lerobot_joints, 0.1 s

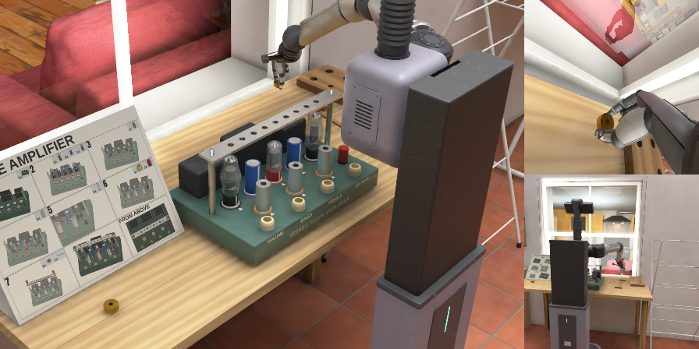R joints 102 34 29 61 86 29 -106, 643 -344 51, 0 0 -100, 86 -51 0, 14, tips 13 20 104, 13 56 105, 6 37 54, -9 35 49. Torso joints 816. Base. Camera -741 1233 1080, 57 -62 -54, -73 -68 2
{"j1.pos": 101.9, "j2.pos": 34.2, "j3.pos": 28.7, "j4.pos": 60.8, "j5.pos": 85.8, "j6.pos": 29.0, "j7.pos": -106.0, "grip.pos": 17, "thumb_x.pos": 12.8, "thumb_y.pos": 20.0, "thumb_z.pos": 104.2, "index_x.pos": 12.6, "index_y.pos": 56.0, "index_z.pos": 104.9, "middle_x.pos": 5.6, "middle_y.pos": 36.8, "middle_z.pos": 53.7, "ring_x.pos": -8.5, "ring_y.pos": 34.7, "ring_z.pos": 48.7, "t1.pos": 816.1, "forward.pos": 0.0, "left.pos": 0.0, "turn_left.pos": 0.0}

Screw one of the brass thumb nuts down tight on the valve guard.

{"j1.pos": 110.9, "j2.pos": 37.1, "j3.pos": 29.2, "j4.pos": 66.6, "j5.pos": 88.3, "j6.pos": 34.6, "j7.pos": -110.8, "grip.pos": 0, "thumb_x.pos": 13.7, "thumb_y.pos": 30.6, "thumb_z.pos": 102.1, "index_x.pos": 14.2, "index_y.pos": 45.3, "index_z.pos": 102.0, "middle_x.pos": 5.6, "middle_y.pos": 37.8, "middle_z.pos": 52.5, "ring_x.pos": -8.5, "ring_y.pos": 35.1, "ring_z.pos": 47.9, "t1.pos": 816.1, "forward.pos": 0.1, "left.pos": 0.0, "turn_left.pos": 0.0}
